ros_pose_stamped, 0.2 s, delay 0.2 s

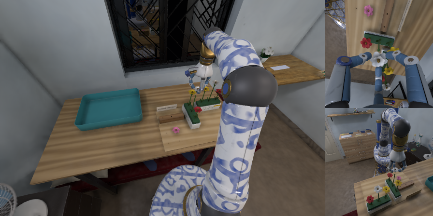R 563 11 280, 0 0 -100, 100 0 0, 39, tips 0 -28 146, 25 12 146, -24 13 146. Base. Camera 18 158 717, 66 6 -75, 9 -100 0
pose: {position: {x: 0.5626, y: 0.0108, z: 0.2803}, orientation: {x: -0.709, y: -0.706, z: -0.002, w: 0.002}}
gripper: {position: 0.0391}
thumb: {thumb_x: 0.0000, thumb_y: -0.0280, thumb_z: 0.1458}
index: {index_x: 0.0247, index_y: 0.0122, index_z: 0.1458}
middle: {middle_x: -0.0238, middle_y: 0.0129, middle_z: 0.1455}
base: {forward: 0.0000, left: 0.0000, turn_left: 0.000}

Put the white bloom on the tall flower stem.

pose: {position: {x: 0.5589, y: 0.0168, z: 0.2652}, orientation: {x: -0.709, y: -0.705, z: -0.002, w: 0.002}}
gripper: {position: 0.0243}
thumb: {thumb_x: 0.0000, thumb_y: -0.0223, thumb_z: 0.1443}
index: {index_x: 0.0167, index_y: 0.0093, index_z: 0.1428}
middle: {middle_x: -0.0168, middle_y: 0.0100, middle_z: 0.1431}
base: {forward: 0.0000, left: 0.0001, turn_left: 0.000}
